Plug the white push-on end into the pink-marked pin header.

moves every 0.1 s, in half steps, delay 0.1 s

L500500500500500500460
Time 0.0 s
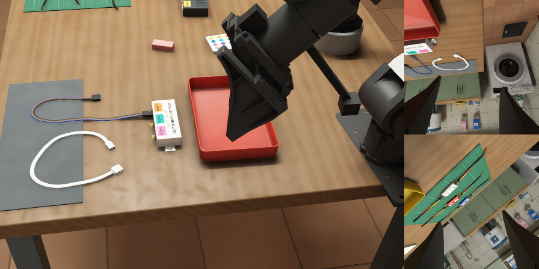C544 R472617518422557475499458409075 L507617370435575492493483402075

L489502505499506494460
L473504511496514488460
L455504518493520481477
L441500523493526478500
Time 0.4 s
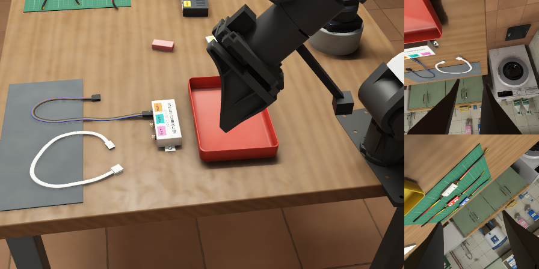C544 R472617518422557475499458409075 L504618371439579495486483402024

L433502528492528476500
L432506527492528476500
L433512528491528474500
L435518529492530473500
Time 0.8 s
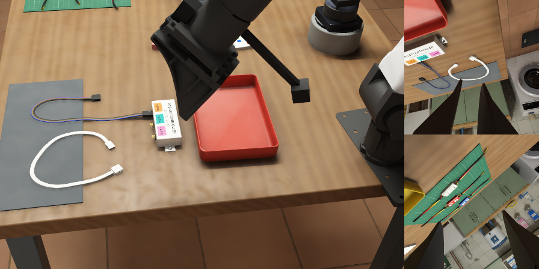C544 R472617518422557475499458409075 L491619377452587501466482408024

L436522532492530473500
L437522530492530476500
L436522532492530476500
L434524530492530476500
